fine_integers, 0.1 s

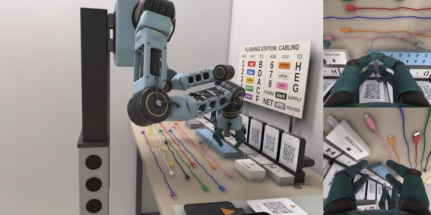R 380 -143 113, 25 43 -87, -87 50 0, 38, tips 19 -27 131, 19 27 131, -19 27 131, -19 -27 131. L 406 5 137, -1 -2 -100, 0 100 -2, 0, tips 19 3 132, 19 -6 132, -19 -13 131, -19 8 131. Base. Camera -70 -1040 407, 20 96 -18, 98 -20 3
37983,-14287,11325,-13304,23070,3558,3847,1858,-2727,13127,1857,2740,13098,-1857,2739,13112,-1857,-2724,13135,40582,454,13689,-53,-31329,244,0,1856,256,13155,1857,-635,13203,-1857,-1324,13054,-1857,794,13074,0,0,0

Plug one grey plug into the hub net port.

37983,-14226,11339,-13318,23067,3552,3846,1858,-2730,13124,1857,2745,13092,-1857,2675,13099,-1857,-2720,13141,41977,579,9634,-130,-31411,-31,57,1856,-2660,11050,1857,3430,9730,-1857,2543,10217,-1857,-3104,9970,-12,0,0
